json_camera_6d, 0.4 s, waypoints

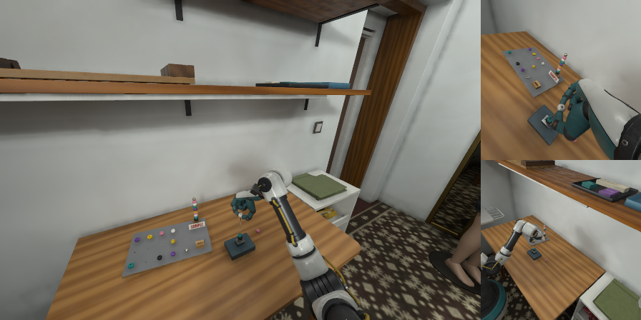R 0 221 645, -20 96 21, -75 -28 59, 5, tips 18 32 107, 18 60 108, 7 44 67, -10 41 60, -21 40 54. Base. Camera 628, 3 -92 -40
{"arm": {"position": [0.000, 0.221, 0.645], "rotation": [-0.628, 0.039, -0.777, -0.753, -0.282, 0.595], "gripper": 0.005, "thumb": [0.018, 0.032, 0.107], "index": [0.018, 0.060, 0.108], "middle": [0.007, 0.044, 0.067], "ring": [-0.010, 0.041, 0.060], "little": [-0.021, 0.040, 0.054]}, "base": [0.000, 0.000, 0.000]}

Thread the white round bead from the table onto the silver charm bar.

{"arm": {"position": [0.000, 0.225, 0.647], "rotation": [-0.628, 0.040, -0.777, -0.753, -0.283, 0.595], "gripper": 0.002, "thumb": [0.018, 0.033, 0.105], "index": [0.018, 0.057, 0.107], "middle": [0.007, 0.044, 0.067], "ring": [-0.010, 0.041, 0.060], "little": [-0.021, 0.041, 0.054]}, "base": [0.000, 0.000, 0.000]}
